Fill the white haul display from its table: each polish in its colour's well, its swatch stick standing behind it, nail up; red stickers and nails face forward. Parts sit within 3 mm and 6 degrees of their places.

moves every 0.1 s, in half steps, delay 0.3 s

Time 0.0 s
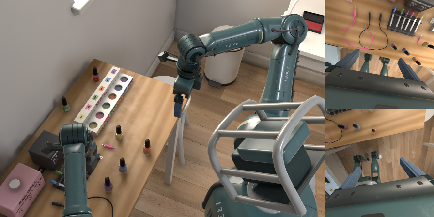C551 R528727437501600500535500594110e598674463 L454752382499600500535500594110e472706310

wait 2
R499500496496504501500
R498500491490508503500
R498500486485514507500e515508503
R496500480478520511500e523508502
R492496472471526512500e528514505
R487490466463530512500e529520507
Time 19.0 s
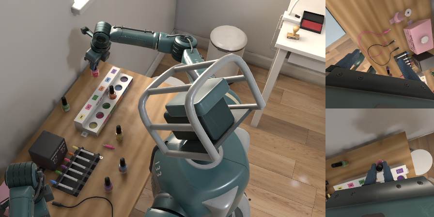C551 R443781523474596513542499591018e532734506 L430752353500600500457500590110e447709281

R522522377497436500500
R517534405497456500500
R511540436497476500500
R506536466499490498500
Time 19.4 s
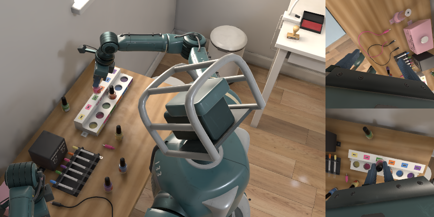C551 R449778495470595497491500600018e539733508 L430752353500600500457500590110e447709281

R503528487
R500516497
R500508500
hold
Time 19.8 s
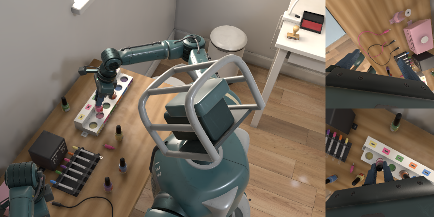C551 R451785480472596490470501595018e538736508 L430751353500600500457500590110e447709281

hold
hold
R500508500498498501500
R500516500
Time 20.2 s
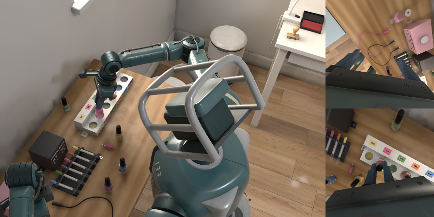C551 R451788480472596490470501595018e538737507 L430752353500600500457500590110e447709281

R500524500
R500526500
R500522500
R500516500
R500510500
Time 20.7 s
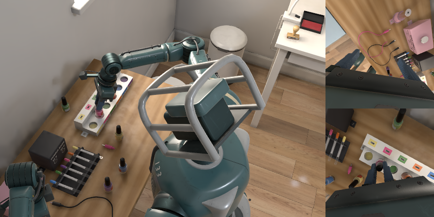C551 R451791480472595489469502595018e539738507 L430752353500600500457500590110e447709281

R499504498
R500504500
hold
hold
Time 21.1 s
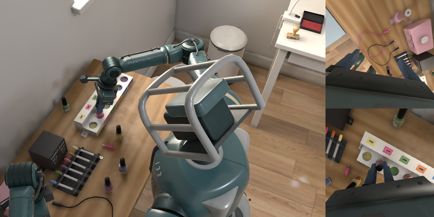C551 R451794480472595489469502595018e539739507 L430751353500600500457500590110e447709281

R500500500
hold
hold
hold
R500500500500500500511
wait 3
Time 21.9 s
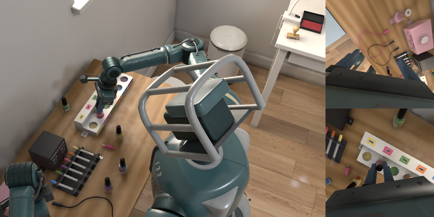C551 R451794480472595489469502595018e539739507 L430752353500600500457500590110e447709281

hold
hold
R500486500500500500516
R499468498500504500500
R486448502498516501500
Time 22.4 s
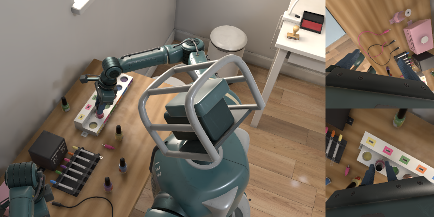C551 R451794480472595489469502595029e539739507 L430751353500600500457500590110e447709281

R471440506498532501500
R455458509501548502500
R444484511501558502500
R437504511501562504500
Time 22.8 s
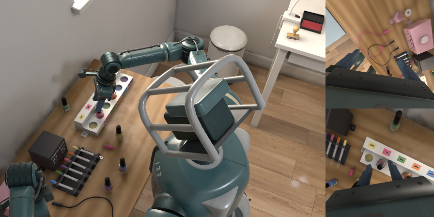C551 R449786480471595491477502597045e538737507 L430751353500600500457500590110e447709281

R439512512501562504500
R445516509503558503500
R452514508501552502500e447504477
R460514508501540502500
